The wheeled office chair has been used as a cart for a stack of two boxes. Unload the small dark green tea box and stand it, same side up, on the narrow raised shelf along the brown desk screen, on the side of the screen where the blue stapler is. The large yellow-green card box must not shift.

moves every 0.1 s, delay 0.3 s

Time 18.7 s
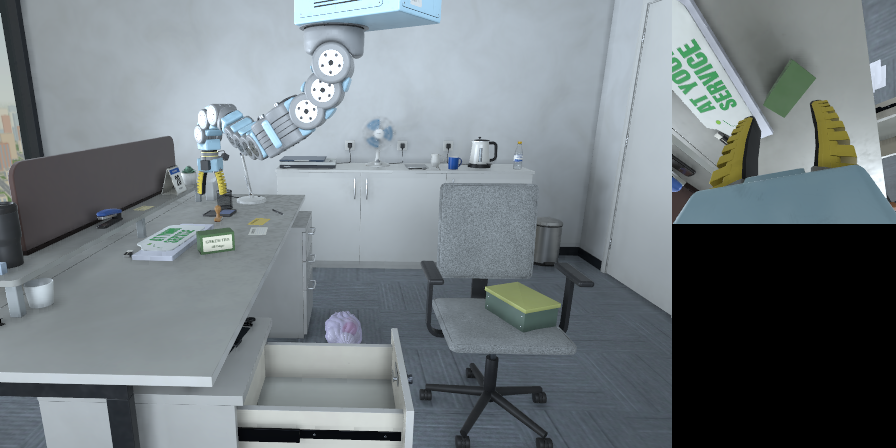C514 R376578681500600499595499468088e414515639

R501514498501517500500
R500514499501517500500
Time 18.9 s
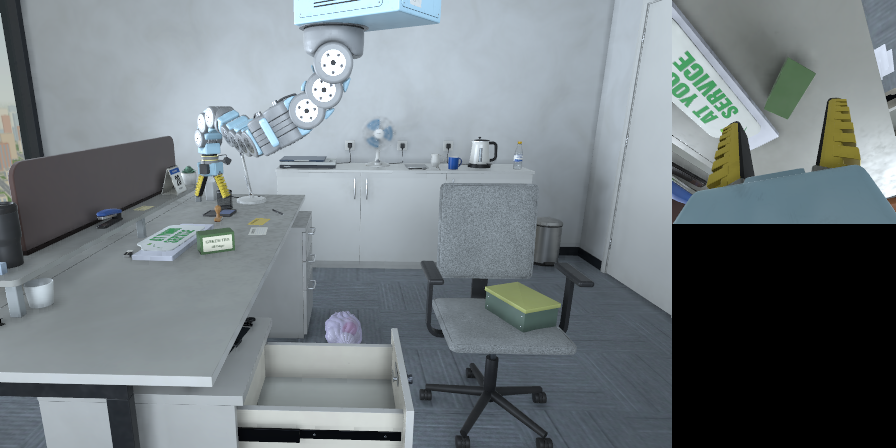C514 R377581681500600499591499459092e412515637

R501515498501517500500
R500515499501517500500
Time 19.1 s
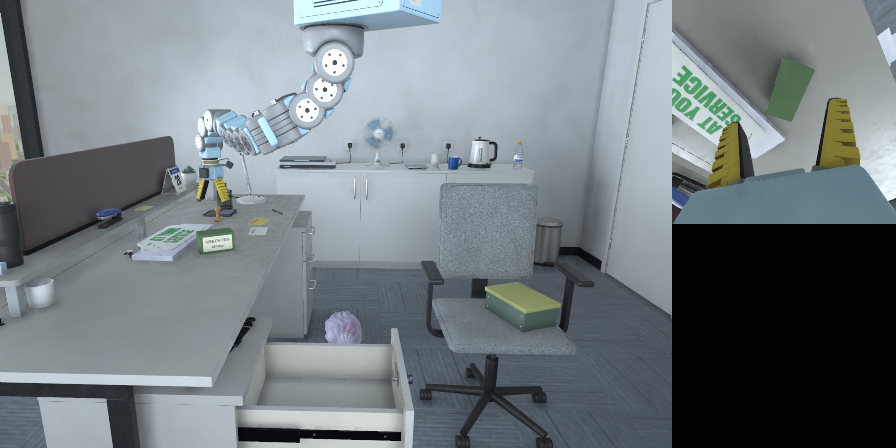C514 R377584680500600499585499447092e411515635

R501516498500517500500
R499514499500516501500
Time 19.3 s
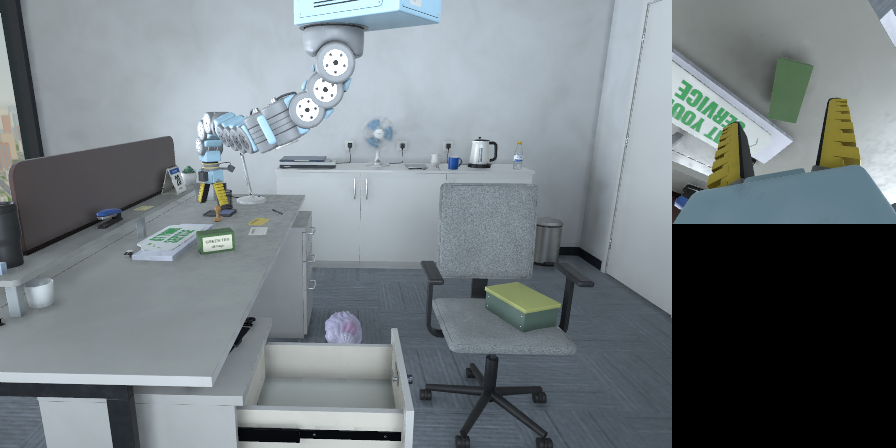C514 R377588680500600499577499436092e409515634

R499515499501516501500
R501516500501515500500
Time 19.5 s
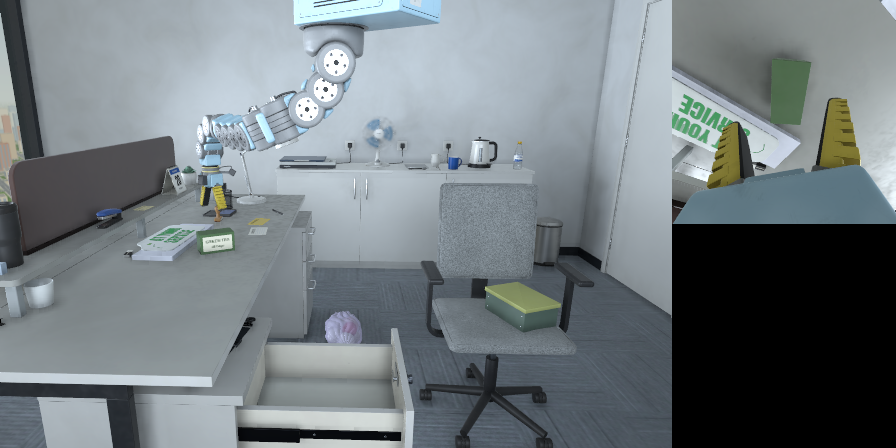C514 R377591680501600499568499427092e408515634

R501515500501512500500
R501509501500507500500
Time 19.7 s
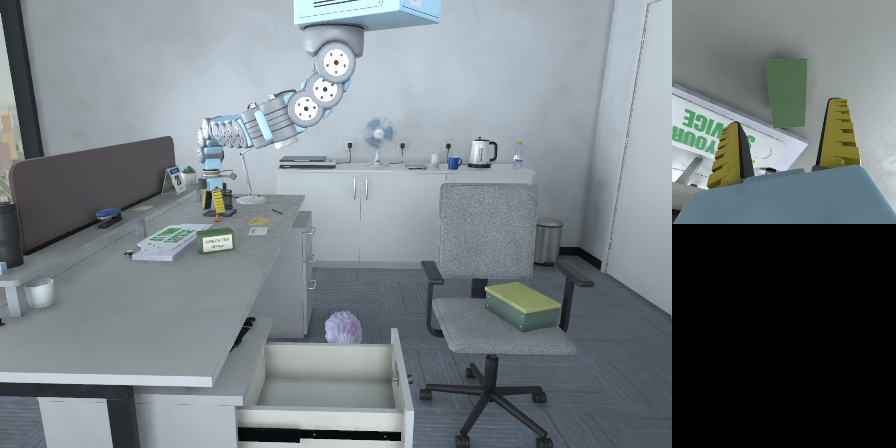C514 R377595680500600499558500419092e407515633

hold
hold
